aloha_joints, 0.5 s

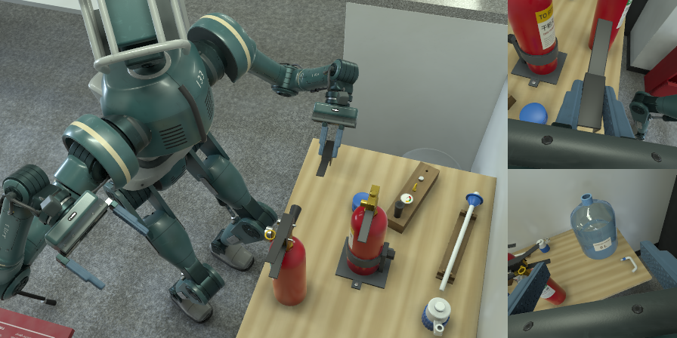R joints 0 72 66 136 90 -93 -152, 335 -381 487, 89 10 -44, 10 -99 -2, 110. L joints 8 35 10 125 -94 92 -36, 394 200 224, 29 -76 -58, -93 -36 0, 24. Torso joints 347. Base. Camera 860 -541 1321, -43 43 -80, 78 62 -9
[0.148, 0.605, 0.182, 2.184, -1.646, 1.598, -0.632, 0.22, -0.007, 1.253, 1.155, 2.370, 1.577, -1.631, -2.655, 1.00, 0.347, 0.000, 0.000, 0.000]

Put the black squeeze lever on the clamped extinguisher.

[0.650, 0.496, -0.154, 2.041, -1.754, 1.637, -0.366, 0.00, -0.007, 1.255, 1.155, 2.368, 1.578, -1.631, -2.655, 1.00, 0.346, 0.000, 0.000, 0.000]
